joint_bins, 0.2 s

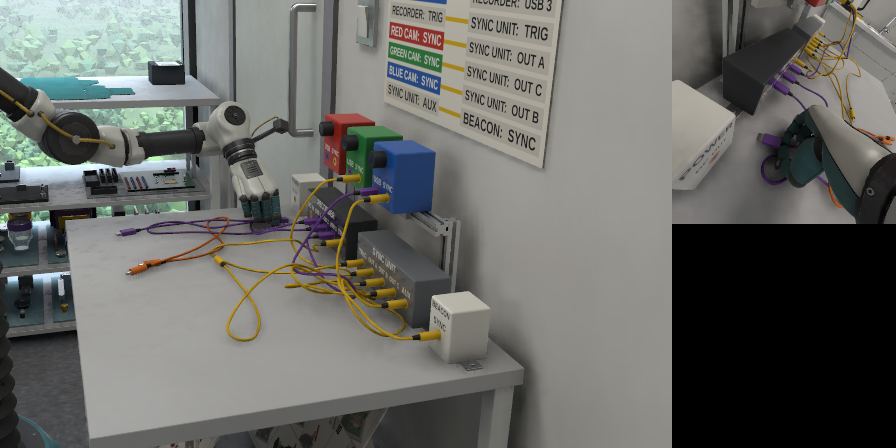R joints 44 7 48 -34 -87 105, 589 -409 -4, 18 -5 -98, -24 -97 0, 0, tips 17 37 106, 19 53 108, 6 45 62, -10 42 56, -22 41 51. Torso joints 318. Base. Camera -246 -1630 494, 60 73 -31, 78 -63 3

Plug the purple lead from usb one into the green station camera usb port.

128 128 127 128 128 128 0 128 128 128 128 128 128 128 128 128 128 128 128 128 128 128 128 128 128 128
